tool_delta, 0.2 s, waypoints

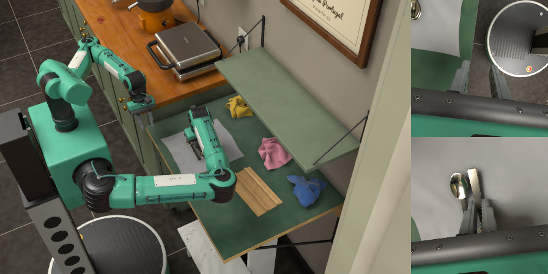R -110 1487 1374, -9 98 18, 90 1 43, 9. L -324 1402 1416, 14 94 -32, -90 -1 -43, 33. Base. Camera 1504, -4 72 69, 100 5 0

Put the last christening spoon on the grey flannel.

R500500500500500500492 L500500500 B500500500
